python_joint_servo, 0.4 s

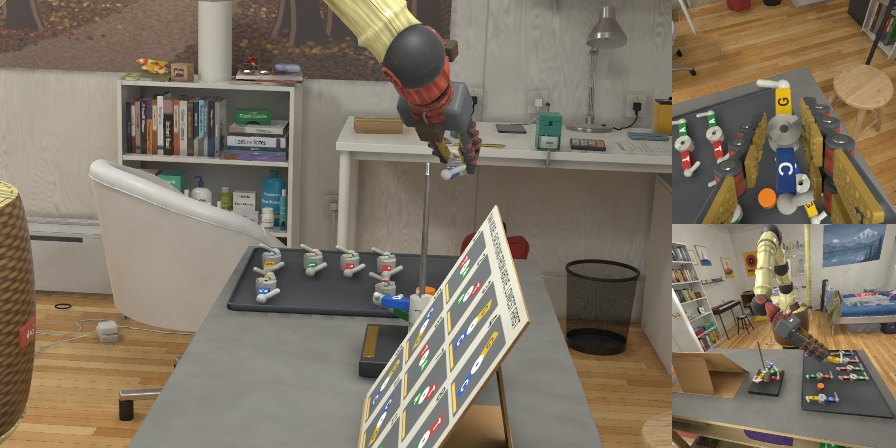R joints -1 48 -3 90 75 52 57, 788 230 237, 27 77 -58, 94 -33 0, 30. Torso joints 291. Camera 696 -1428 527, -5 97 -24, 100 6 3
arm.servo_j([-0.021, 0.830, -0.051, 1.569, 1.307, 0.915, 0.993])
arm.gripper.move(0.030)
torso.move(0.291)

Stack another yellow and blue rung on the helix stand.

arm.servo_j([0.081, 0.670, -0.031, 1.703, 1.388, 0.795, 1.042])
arm.gripper.move(0.000)
